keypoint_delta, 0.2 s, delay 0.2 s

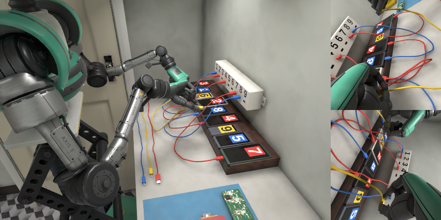R 90 412 685, 81 54 -26, 30 1 95, 2, tips 15 35 124, 16 60 126, 7 45 63, -10 43 56, -22 41 51. L 36 492 925, 6 100 3, -68 2 73, 0, tips 17 -38 106, 19 -53 108, 7 -43 70, -10 -41 61, -22 -40 56. Base. Camera 1418, -3 52 85, 100 6 0

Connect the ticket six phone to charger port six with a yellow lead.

R540479536516501564502501557t503526489i505475489m500500500r500500500l501499500 L515529525487501479478500473t501496499i500504498m500500500r500500500l501500499 B500500500
